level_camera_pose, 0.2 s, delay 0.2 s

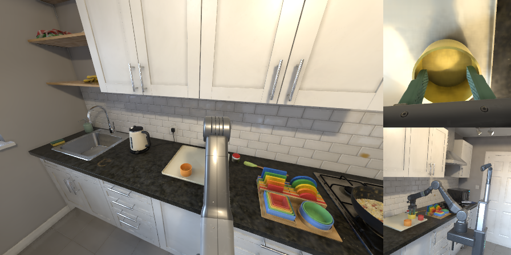R 190 621 750, 0 100 1, 94 0 -34, 58. Base. Camera 691, 0 40 91, 100 0 0
R548655438500600501594500466058 B500500500

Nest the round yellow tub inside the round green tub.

R548653438500600501594500466069
